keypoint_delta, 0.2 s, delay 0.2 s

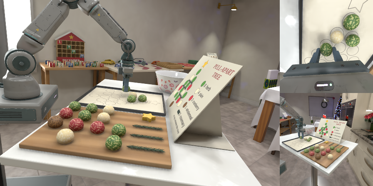R -54 257 946, 0 100 0, 23 0 -97, 41. Base. Camera 303, 3 28 96, 99 -10 0

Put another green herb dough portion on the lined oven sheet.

R500524500499499507503499491 B500500500
